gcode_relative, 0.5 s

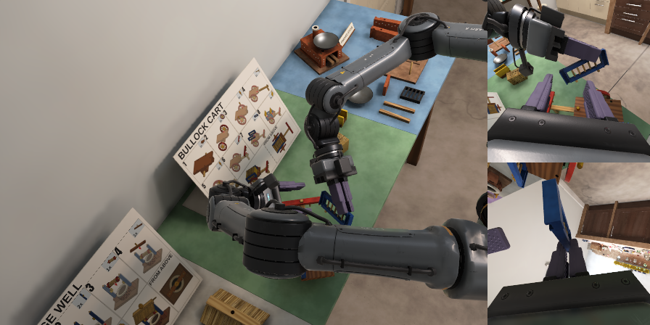R 354 80 217, -60 64 -48, -50 -77 -40, 9. L 453 113 235, -56 -68 -48, -61 73 -31, 54. Base. Camera 141 681 1234, 39 -48 -79, -85 -51 -12

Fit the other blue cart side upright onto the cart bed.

T1 G91 G1 X-0.1 Y57.7 Z-40.0 A-15.8 B1.9 C-13.7 S0.0
T2 G91 G1 X-21.9 Y74.8 Z-33.4 A10.2 B-1.4 C15.8 S53.6
